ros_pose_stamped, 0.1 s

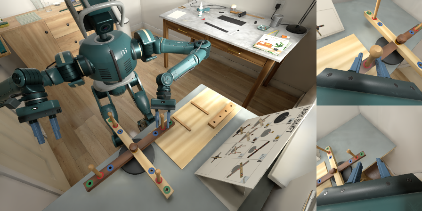R 434 -332 254, 68 -12 -72, -18 -98 -1, 43. L 499 69 106, 62 -42 -66, -56 -83 0, 38. Base. Camera 849 -111 716, -58 27 -77, 48 88 -5
right_pose: {position: {x: 0.4340, y: -0.3324, z: 0.2545}, orientation: {x: 0.923, y: -0.086, z: 0.373, w: 0.031}}
right_gripper: {position: 0.0425}
left_pose: {position: {x: 0.4989, y: 0.0689, z: 0.1059}, orientation: {x: 0.871, y: -0.267, z: 0.395, w: 0.120}}
left_gripper: {position: 0.0376}
base: {forward: 0.0000, left: 0.0000, turn_left: 0.000}

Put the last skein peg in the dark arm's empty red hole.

right_pose: {position: {x: 0.4341, y: -0.3324, z: 0.2545}, orientation: {x: 0.923, y: -0.086, z: 0.373, w: 0.031}}
left_pose: {position: {x: 0.4974, y: 0.0697, z: 0.1070}, orientation: {x: 0.871, y: -0.267, z: 0.395, w: 0.120}}
